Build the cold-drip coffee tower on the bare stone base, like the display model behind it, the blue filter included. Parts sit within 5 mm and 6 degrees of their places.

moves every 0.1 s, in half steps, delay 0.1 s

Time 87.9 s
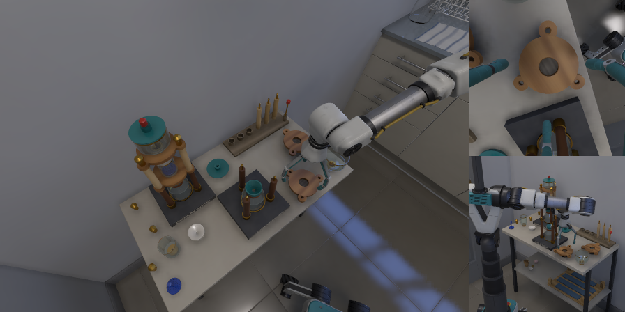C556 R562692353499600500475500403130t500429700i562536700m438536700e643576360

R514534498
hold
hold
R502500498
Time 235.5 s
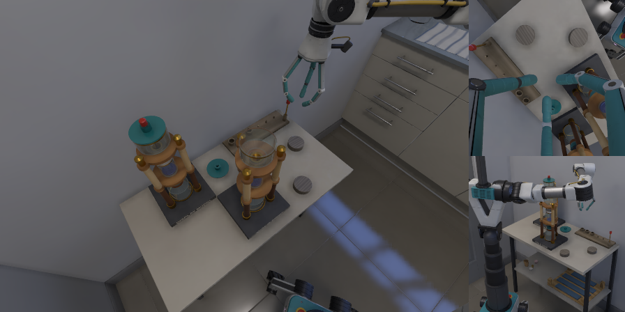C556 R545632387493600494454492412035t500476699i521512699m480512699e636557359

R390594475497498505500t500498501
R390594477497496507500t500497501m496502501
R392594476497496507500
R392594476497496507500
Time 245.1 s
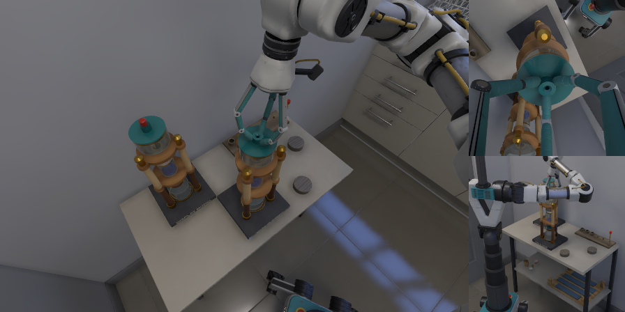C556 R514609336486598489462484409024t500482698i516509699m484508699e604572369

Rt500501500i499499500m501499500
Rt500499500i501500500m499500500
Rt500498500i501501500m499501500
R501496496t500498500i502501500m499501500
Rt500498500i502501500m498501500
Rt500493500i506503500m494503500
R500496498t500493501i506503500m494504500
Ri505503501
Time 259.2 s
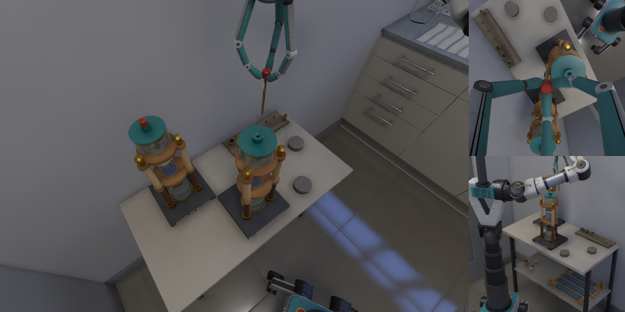C556 R516573347500600502460502408013t500486698i511506698m489506698e597534363

R487496462
R495518481
R499522492
R501514496
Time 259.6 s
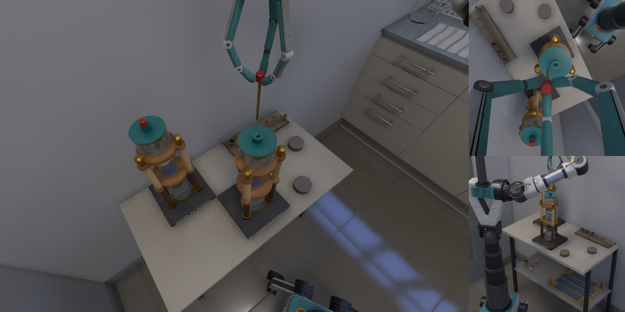C556 R513572342500600502461502408013t500486698i511506698m489506698e595533363

hold
hold
hold
hold
hold
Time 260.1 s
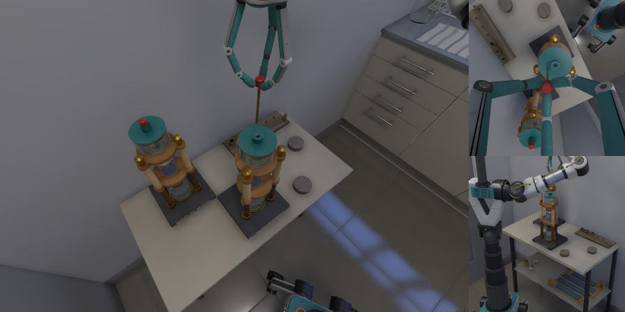C556 R513574341500600501461501408013t500486698i511506698m489506698e595533363

hold
R501498496
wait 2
R501500494
R502500489
R503500485500500498500
R503500483
R503500481502500498500
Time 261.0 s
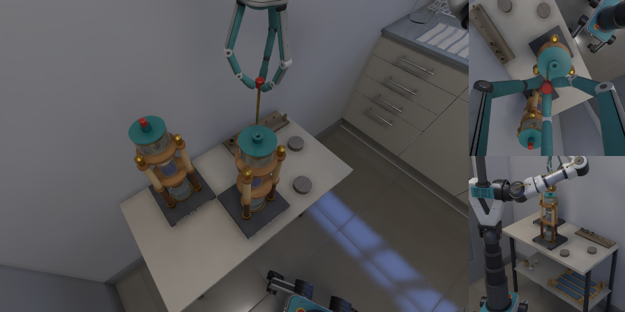C556 R513574340500600501461501408013t500486698i511506698m489506698e595533363

R503502481502500498500
R503504481
R503504481500500498500
R503504483e504498499
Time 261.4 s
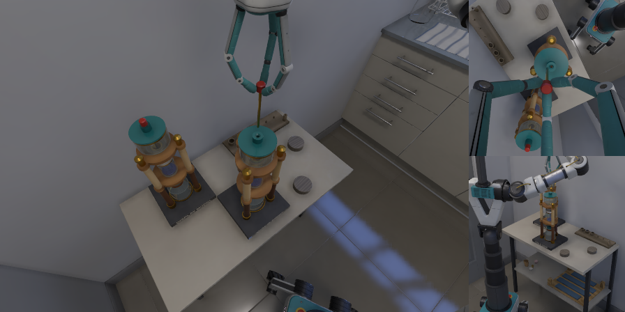C556 R514575338502600502461502408013t500486698i511506698m489506698e594533363

R501506486
R502508489
R503512491
R501514494
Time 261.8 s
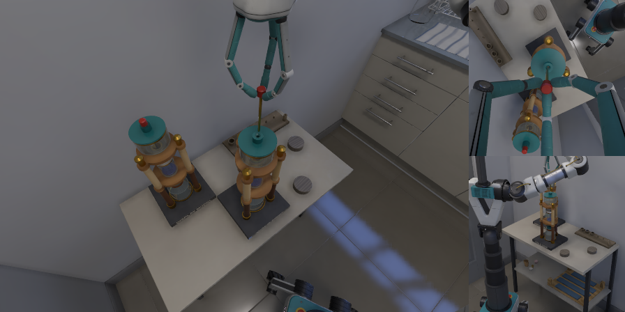C556 R514576336502600501461502408013t500486698i511506698m489506698e594532362

R501514496
R501514496
R501512496
R501512496
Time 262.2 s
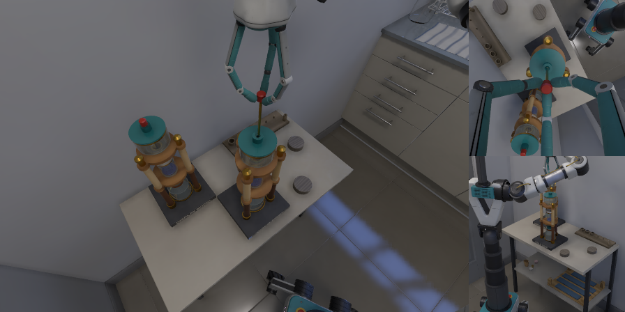C556 R514579336502600501461502408013t500486698i511506698m489506698e595533363

R502512498
R501512496
hold
R501502496
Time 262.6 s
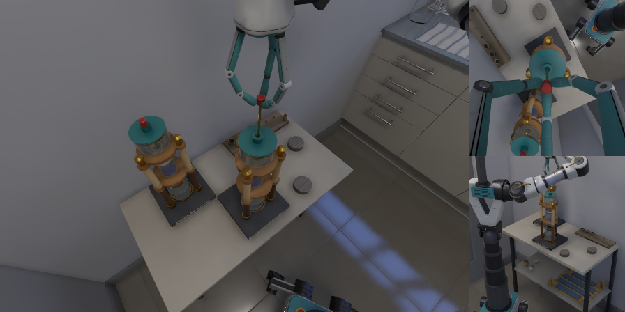C556 R514581336502600501461502408013t500486698i511506698m489506698e595534363

hold
hold
R502510498
R502526498
R502546498
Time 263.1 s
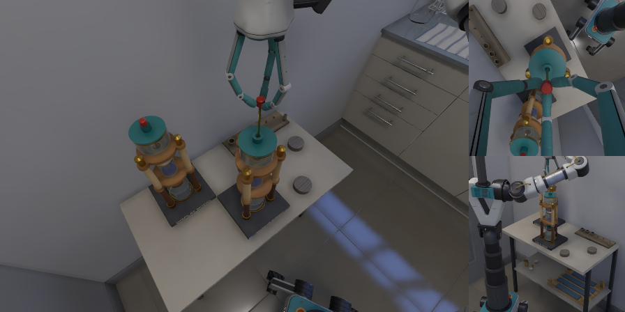C556 R514583336502600501461502408013t500486698i511506698m489506698e595535364

R502562498
R502572498
R502576498e514534510
R501574496e509528506
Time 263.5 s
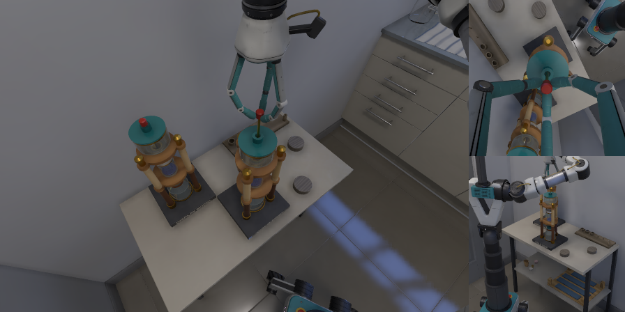C556 R514593336502600501461502408013t500486698i511506698m489506698e596540365

R501570496
R501556496
R502540498
R502526498
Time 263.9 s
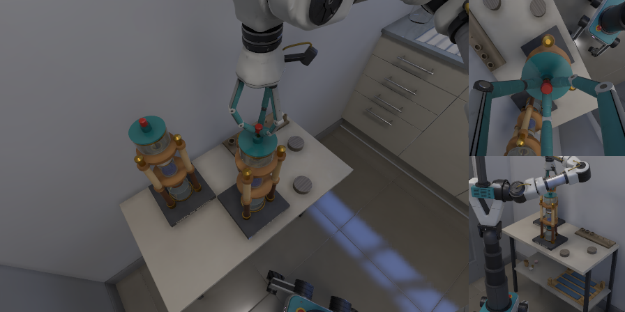C556 R514603336502600501461502408013t500486698i511506698m489506698e597543366

R501518496
R501512496
hold
hold
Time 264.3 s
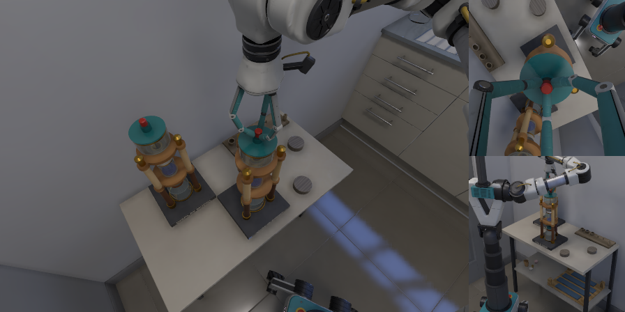C556 R514606336502600501461502408013t500486698i511506698m490506698e597544366

hold
Rt500504499i495497498m505497498
R502498498t500501500i500500501m500500501
Rt500499500i501501500m499500500
R502498498502500498500t500498500i501501500m498501500
